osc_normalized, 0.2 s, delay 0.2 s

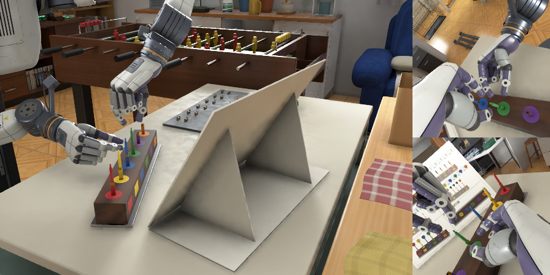R 422 107 80, 62 73 -28, 76 -65 0, 8, tips 15 30 124, 15 63 125, 7 43 74, -9 40 66, -22 39 59. L 445 135 140, -1 1 -100, 27 96 0, 11, tips 15 -28 124, 15 -65 125, 7 -44 74, -10 -40 66, -21 -39 59. Base. Camera 1098 -397 448, -58 71 -40, 78 63 0

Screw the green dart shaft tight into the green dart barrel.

[0.000, 0.000, 0.000, 0.000, 0.000, 0.000, 0.83, 0.000, 0.000, 0.000, 0.000, 0.000, 0.000, 0.000, 0.000, 0.000, 0.000, 0.000, 0.000, 0.000, 0.000, 0.000, -0.002, -0.001, 0.001, 0.004, -0.005, 0.226, 0.77, 0.000, 0.000, 0.000, 0.000, 0.000, 0.000, 0.000, 0.000, 0.000, 0.000, 0.000, 0.000, 0.000, 0.000, 0.000, 0.000, 0.000, 0.000]
